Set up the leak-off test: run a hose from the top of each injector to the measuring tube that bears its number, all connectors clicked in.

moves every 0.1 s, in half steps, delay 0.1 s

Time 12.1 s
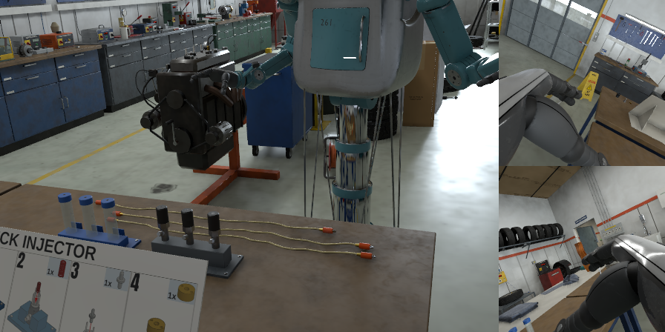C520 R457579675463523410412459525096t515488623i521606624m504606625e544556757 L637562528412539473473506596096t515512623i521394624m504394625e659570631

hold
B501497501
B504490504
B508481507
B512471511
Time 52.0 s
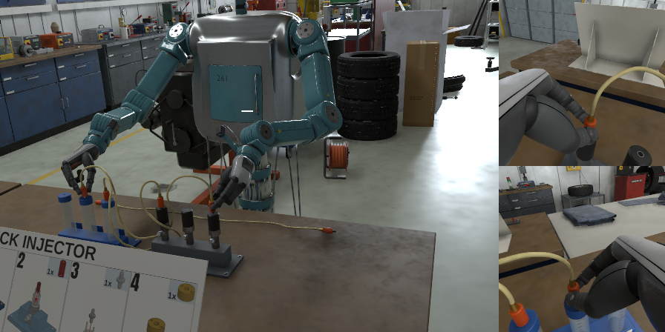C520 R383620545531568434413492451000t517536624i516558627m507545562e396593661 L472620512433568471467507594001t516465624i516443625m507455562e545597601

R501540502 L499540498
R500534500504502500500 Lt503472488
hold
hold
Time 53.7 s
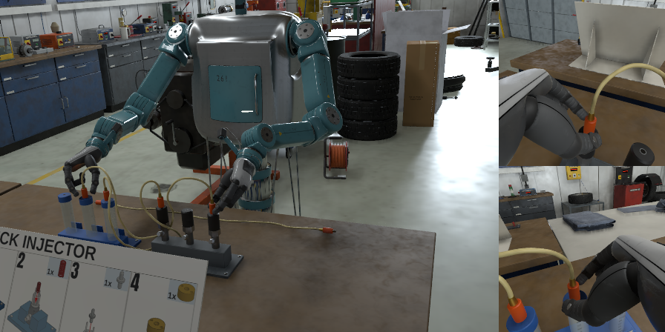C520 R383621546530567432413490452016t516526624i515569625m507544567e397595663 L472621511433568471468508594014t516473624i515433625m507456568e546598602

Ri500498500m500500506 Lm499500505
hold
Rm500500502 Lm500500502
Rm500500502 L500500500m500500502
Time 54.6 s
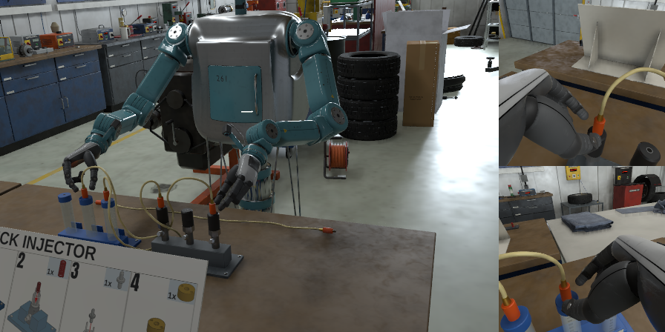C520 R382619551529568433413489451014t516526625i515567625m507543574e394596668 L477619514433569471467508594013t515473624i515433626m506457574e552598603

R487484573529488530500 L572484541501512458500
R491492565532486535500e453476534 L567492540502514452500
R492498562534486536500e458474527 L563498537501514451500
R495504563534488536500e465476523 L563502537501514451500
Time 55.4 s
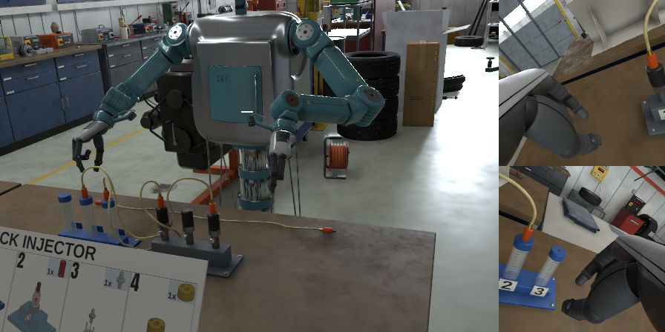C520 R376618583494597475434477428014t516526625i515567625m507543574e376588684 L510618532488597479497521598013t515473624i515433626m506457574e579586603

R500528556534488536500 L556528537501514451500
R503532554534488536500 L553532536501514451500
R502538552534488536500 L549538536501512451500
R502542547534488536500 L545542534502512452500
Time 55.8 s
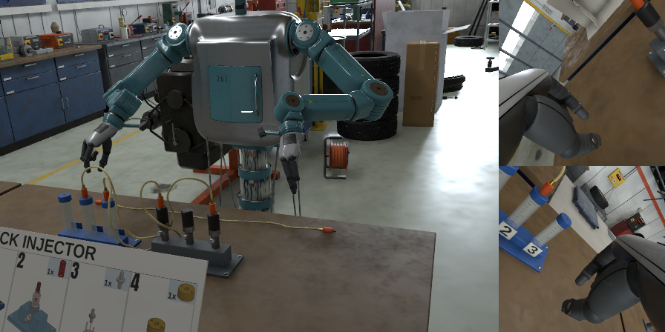C520 R375624596469595497447481417014t516526625i515567625m507543574e375588686 L523624541521595479514518597013t515473624i515433626m506457574e584583605

R502546540534488536500 L540546530501514453500
R504550535532488535500 L536550526500514452500
R504558530531488533500e513510490 L529560522501512453500e485516502
R504566528529488530500 L523566519501510458500e480520502
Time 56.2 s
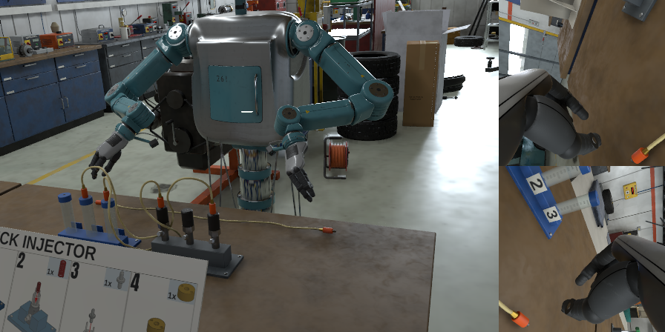C520 R375634605445582515459489409014t516526625i515567625m507543574e378590685 L532634547551582476529510595013t515473624i515433626m506457574e583585606

R503566517520492523500 L515564514502508471500
R502558511511496512500 L509558508500504484500
R500534504505498504500 L505534504
R501512502 L501512502
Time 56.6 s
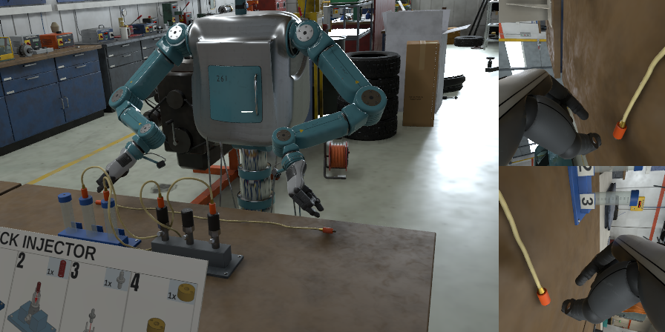C520 R375646609433571522465496406014t516526625i515567625m507543574e381594683 L536646549565571473535504594013t515473624i515433626m506457574e580590608

hold
hold
R484516505 L513516495
R471532510 L526532489502500499500
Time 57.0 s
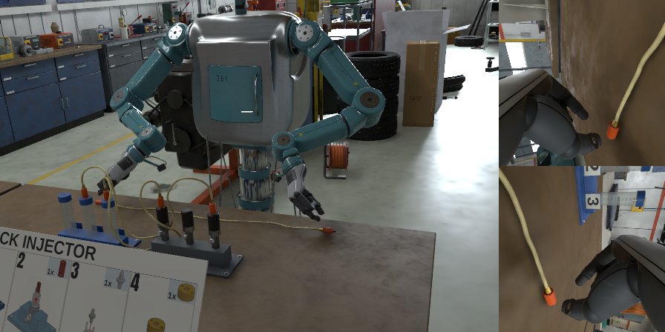C520 R375647609433571522465496406014t516526625i515567625m507543574e381594683 L536647549565571473535504594013t515473624i515433626m506457574e580590608

R475540510 L525540490
R487540505 L515540494
R494534501 L505534497
R498526501 L502526499
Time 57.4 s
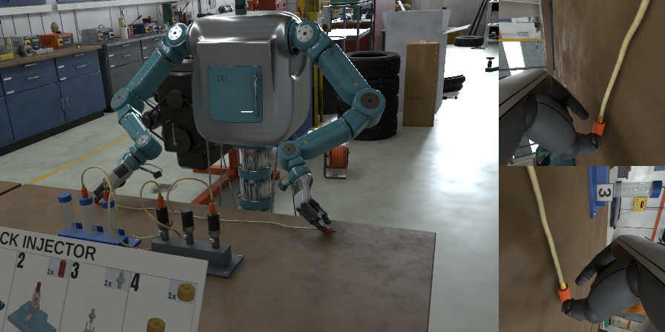C520 R370655611433571522465496406014t516526625i515567625m507543574e382595685 L541655547565571474534503594013t515473624i515433626m506457574e579591609

R500514500 L500514500
hold
Rt503500500
Rt503504500i500497500 Lt502498501i500504500
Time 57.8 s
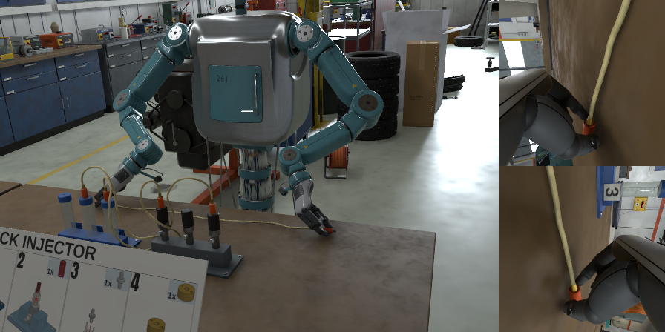C520 R370657611433571522465496406013t513527625i515567625m507543574e383596685 L541657547565571473535503594013t513473624i515433626m506457574e579592609

Rt503506500i500495500 Lt502496501i500506500
Lt502495500
Rt503507500i501494500 Lt502493500i501508500
Rt503507500i501494500 Lt502493499i501508499
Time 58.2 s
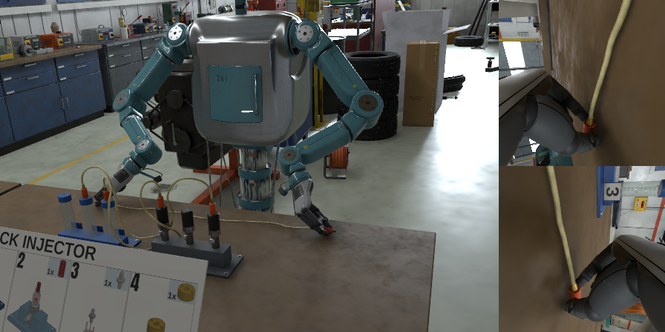C520 R370657611433571522465496406008t513531625i515563626m507543574e383596685 L541657547565571473535504594008t513470625i515437626m506457574e579592609

Rt503507500i501494500 Lt502494500i501509499
Rt502507499i501492499 Lt502494500i502510499
Rt502503499i501491499 Lt502496499i502509498
Rt503512496i502486496m500500499 Lt503485494i504519492m500500497
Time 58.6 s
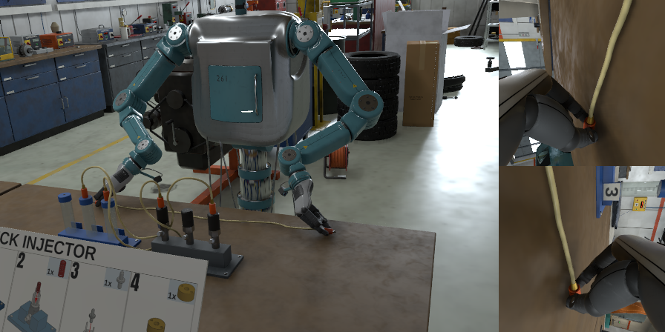C520 R370657611433571522465496406002t513535625i515561627m507543574e383596685 L541657547565571473535504594002t514466625i515440627m506457574e579592609

Rt504523491i504477490m500500497 Lt504474489i505529486
Rt505532486i506469484 Lt504471487i506532484m500500497
Rt505530486m500500497 Lm500500497
Ri506469485m500500497 Lm500500497
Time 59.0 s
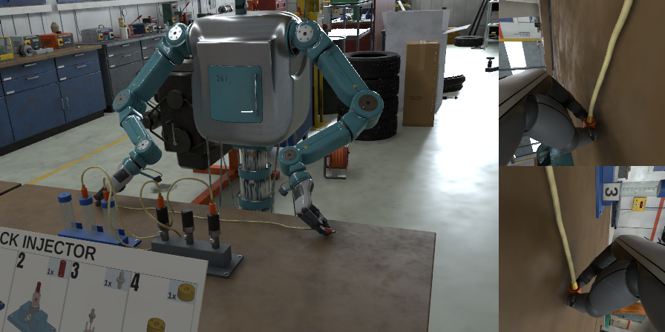C520 R370657611432571522465496406000t514537624i516559626m507543571e383596685 L541657547565571473535504594000t514464624i516441626m506457571e579592609

Rm500500497 Lm500500497
Rm500500497 Lm500500497
hold
Rm500500497 Lm500500497
hold
Rm500500497 Lm500500497
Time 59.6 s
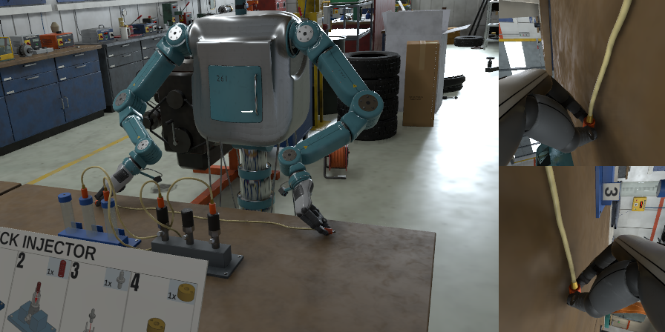C520 R370657611432571522465495406000t514537624i516559626m507544566e383596685 L541657547565571473535504594000t514464624i516441626m506456566e579592609

R499502503 L502502503
R499488503t504529487m500501497 L500484504
R500468500 L497458502501498502500m500499498
R499444494498502497500t504526489i505472487e478476499 L488428495499496505500t503479492i505525489e513472483
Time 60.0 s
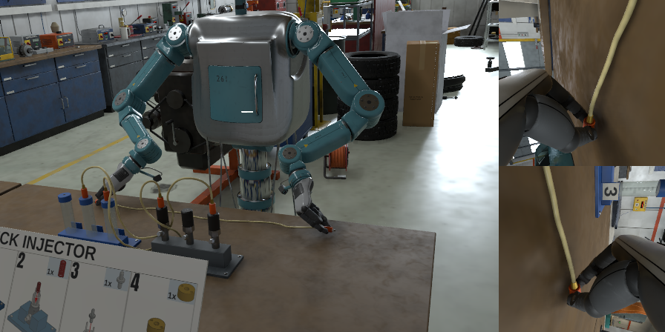C520 R370654611433571522465496406000t513537624i516559626m507544563e382595686 L540653547565572474534504594000t514464624i516441626m506456564e580591609

R497432488495504491500t503519493i503479491m500501499 L476410491499494510500t502486495i503518493m500499498
R494426482489506485500t503514496i502484494 L467404487497490518500
R495428480484510480500 L459406485494484526500t503483494i504521492
R495430475478512474500t503515495 L451412482491480533500t503479492i504523490
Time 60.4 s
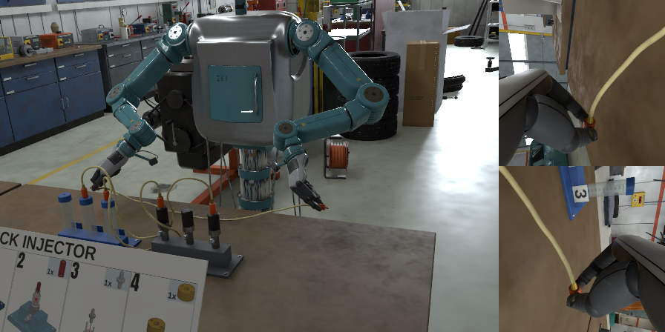C520 R370639607442579519461493408002t514535625i516559626m507545562e377589686 L533633545556579476526510596002t514465624i516442626m506455562e581586605

R492432470475512468500 L442418480490478538500t502486495i502516494
R492438466472512468500 L436422477489476541500
R491442464472514468500 L433428476489474541500t503486496e450506474
R491446461472514468500e489482493 L429434477489476541500i502515495m500500501
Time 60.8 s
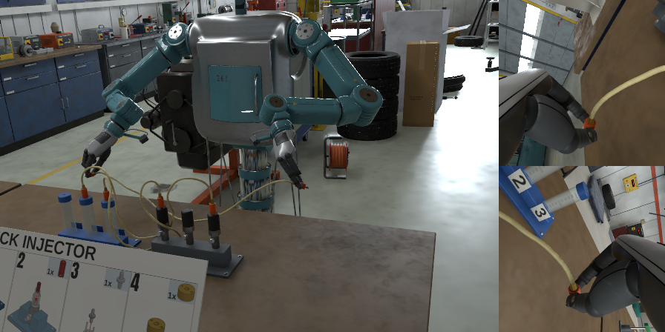C520 R369626600463593506449486415002t514535625i516559626m507545562e373586687 L519617541535591478504522597002t513466624i516442626m506455562e572587600

R492448458475514468500 L425438474487476542500t504483495i503516494
R491452457475514468500 L422446473487476542500t504480493i503519493
R492456454472512468500 L418450474487476542500t504478492i504522491
R492462454472512468500 L418456474489476541500t505475490i505525489
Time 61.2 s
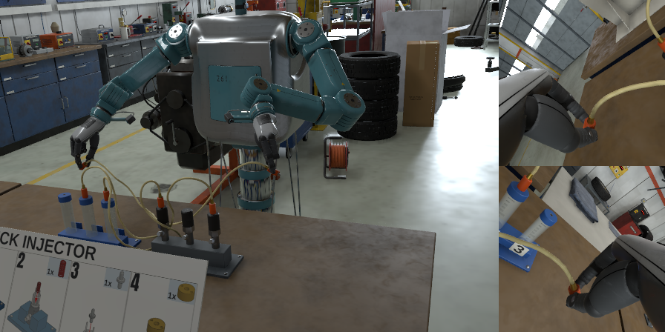C520 R368617591483598492439484423002t514535625i516559626m507545562e372583685 L504606535513596474481528594002t514465624i516442626m506455563e561589597

R491466452472514468500t502518494i503484494 L419464475490476543500t505473488i506527487
R492470449472514468500 L419472475488476544500t505470486i506530485
R493474451472514468500 L420478474487476542500
R493480451472514468500t503520492i503481492 L424486477487476542500e434502506
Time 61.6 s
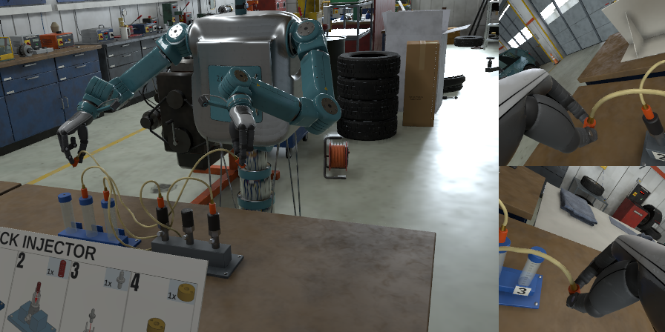C520 R367609578508595470426486434002t513535625i516559626m507545562e375584680 L483598529485593466453524585001t514465624i516442626m506455563e539590595

R493484451472514468500t504523491i504478491 L428494479487476542500t505471487e441502509
R493490451470514469500t504526489i504475489 L433504481487476542500e445506516
R493496451470514469500t505528488i506473487 L436512482487476542500e448510521
R493502451472512468500t505531486i506470485 L443524485487476542500e454512524
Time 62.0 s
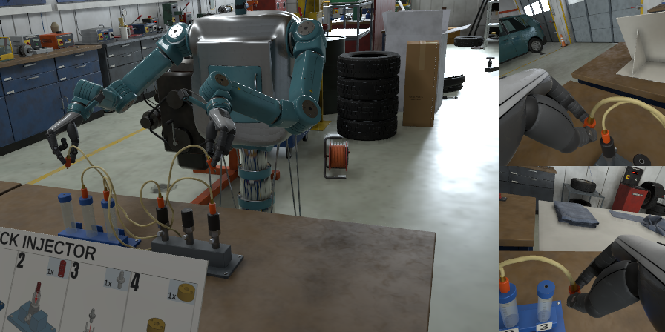C520 R366606568524584452418491443001t513536624i516559626m507545562e377586677 L469598524467583455435515574001t514465624i516442626m506455563e530590597

R493508448474512471500 L448536486489478541500
R496514449481510479500 L459550489490484531500
R497518455488506486500 L470556492495490519500
R498512473 L486536496
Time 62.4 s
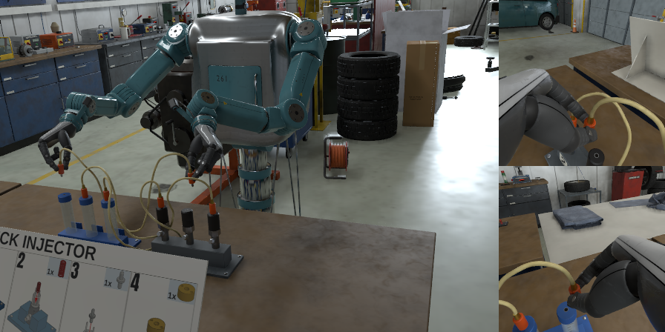C520 R365608556536569437413500451001t513536624i516558626m507545562e384588669 L458607521454569443423500563001t514465624i516442626m506455563e519593603

L496512500499498503500t504478491i504524490
R500500500t506528488i505473487 Lt504485495i503516494m500500499
Rt505521492i504480492 Lt504486496i502515495
Rt504515495i502485495
